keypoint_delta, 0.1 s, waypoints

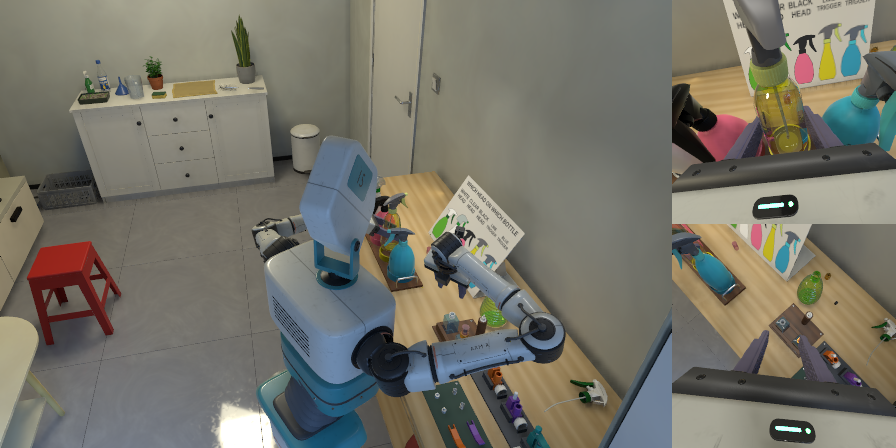R 319 958 1045, 23 89 40, 79 7 -61, 56. L 215 1114 1539, 82 55 18, 22 0 -98, 69. Base. Camera 1239, -1 57 82, 100 2 0

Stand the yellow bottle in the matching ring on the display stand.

R500500501499500498498500497 L507533502499501503502500494 B500500500
